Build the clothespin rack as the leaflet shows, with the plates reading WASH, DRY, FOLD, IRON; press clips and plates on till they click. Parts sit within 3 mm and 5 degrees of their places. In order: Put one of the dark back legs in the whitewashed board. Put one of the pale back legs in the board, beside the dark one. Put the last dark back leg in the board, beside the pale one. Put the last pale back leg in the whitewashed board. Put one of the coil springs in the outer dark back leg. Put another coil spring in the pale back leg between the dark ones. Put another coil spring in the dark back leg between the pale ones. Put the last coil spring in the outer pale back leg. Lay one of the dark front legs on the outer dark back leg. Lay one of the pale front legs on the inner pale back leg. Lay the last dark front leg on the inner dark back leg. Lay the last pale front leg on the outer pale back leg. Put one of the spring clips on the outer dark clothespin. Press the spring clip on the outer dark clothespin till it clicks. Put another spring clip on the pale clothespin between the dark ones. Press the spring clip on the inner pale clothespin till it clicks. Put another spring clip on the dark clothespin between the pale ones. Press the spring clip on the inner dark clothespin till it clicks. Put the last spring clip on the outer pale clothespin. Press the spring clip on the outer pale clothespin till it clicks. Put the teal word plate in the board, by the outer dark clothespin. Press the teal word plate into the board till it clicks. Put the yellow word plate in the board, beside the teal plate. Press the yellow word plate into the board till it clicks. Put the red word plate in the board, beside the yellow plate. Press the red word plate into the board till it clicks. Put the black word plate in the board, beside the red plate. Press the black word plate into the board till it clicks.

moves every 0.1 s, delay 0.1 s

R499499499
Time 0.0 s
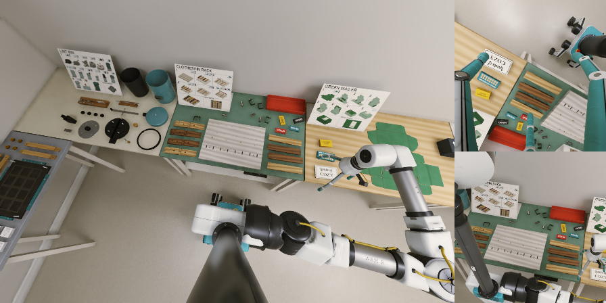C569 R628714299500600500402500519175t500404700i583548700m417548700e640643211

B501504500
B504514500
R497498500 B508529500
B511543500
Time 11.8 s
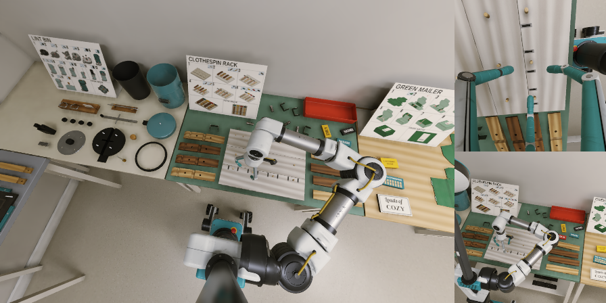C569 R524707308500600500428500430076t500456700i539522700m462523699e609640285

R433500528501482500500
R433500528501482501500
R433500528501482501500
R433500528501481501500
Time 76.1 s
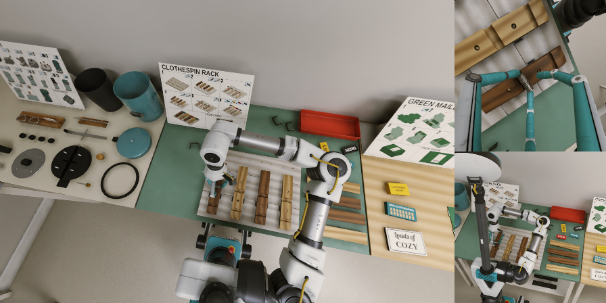C569 R487689279495597474405487470042t500470699i518511697m474515699e577630283

R499504500
R499505500
R499506500
R499506499
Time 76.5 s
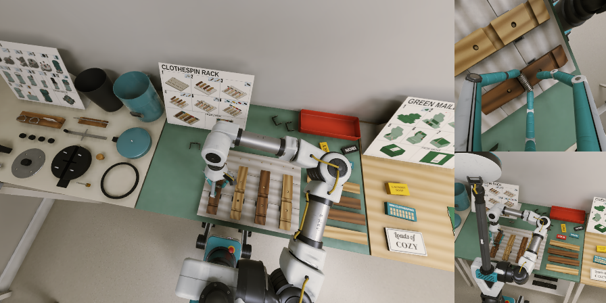C569 R487691279494596474405486471042t500470699i518511697m474515699e578631283

R499507499
R499507499
R499507499
R499506499
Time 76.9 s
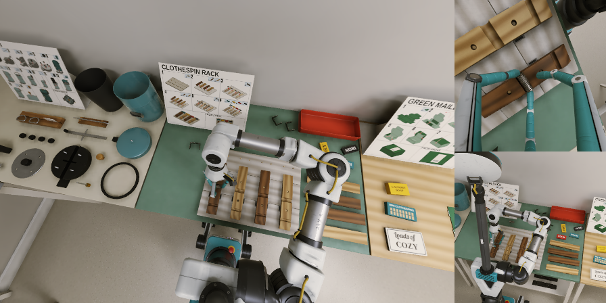C569 R487693279494596474405486471042t500470699i518511697m473515699e578632283

R499505499
Rm508492498
R499499499
R499498499
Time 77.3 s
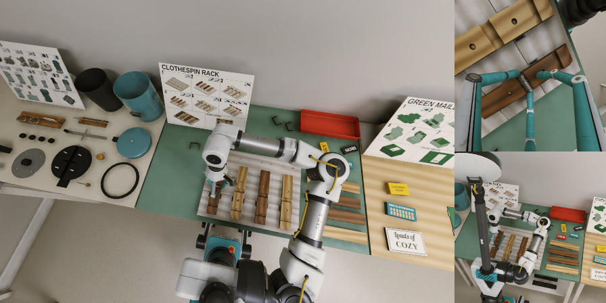C569 R487694280494597475405486471042t500470699i518511697m474515699e578633284

hold
hold
hold
hold
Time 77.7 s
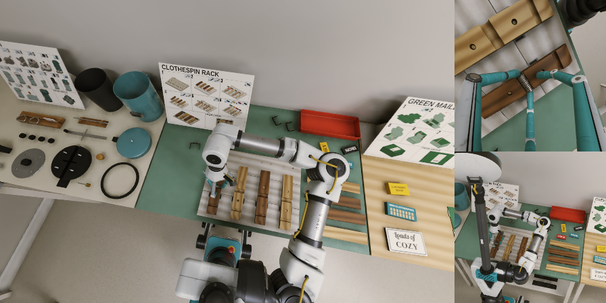C569 R487694279494597474405486471042t500470699i518511697m473515699e578633284

Rt500504499m504495499
Rt500501500m500499500
Rt500499500i501500500m499500500
Rt500498500i502501500m499501500
